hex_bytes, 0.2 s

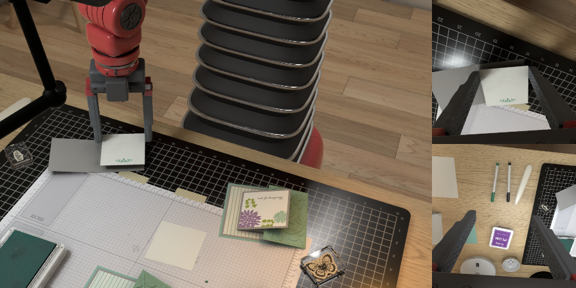R -421 399 794, 0 100 0, 93 0 -38, 80. L -129 658 714, 0 100 -3, 100 0 8, 70. Camera 689, 3 69 73, 100 -4 0

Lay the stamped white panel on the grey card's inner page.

7FE8067FF80080080000080180083D800800800200
